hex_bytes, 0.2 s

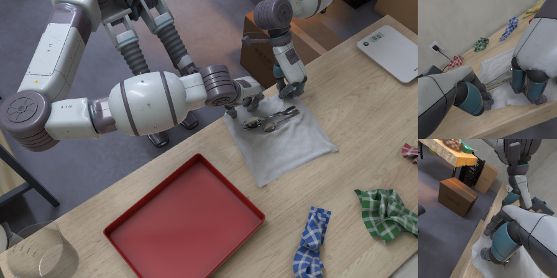R 97 920 641, 0 100 0, 79 0 61, 33, tips 20 31 153, 29 86 154, 5 83 154. L 236 919 701, 0 100 -1, -65 1 76, 0, tips 19 -51 153, 31 -58 153, 7 -64 155. Base. Camera 1790, 0 87 50, 100 0 0

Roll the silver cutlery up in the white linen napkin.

817805800800800800B6B80080080080080080080080080080381A80C800800800FFF800800800800800800800800800800800800
